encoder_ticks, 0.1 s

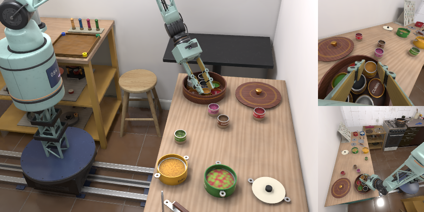R joints -13 58 104 -105 42 -23, 949 -19 72, 52 -55 -66, -73 -69 0, 50. Torso joints 216. Camera 1015 -1374 1050, -17 76 -63, 98 19 -4
1904,2711,3231,859,2527,1788,50,216

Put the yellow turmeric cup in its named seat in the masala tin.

1904,2714,3231,855,2527,1792,65,216
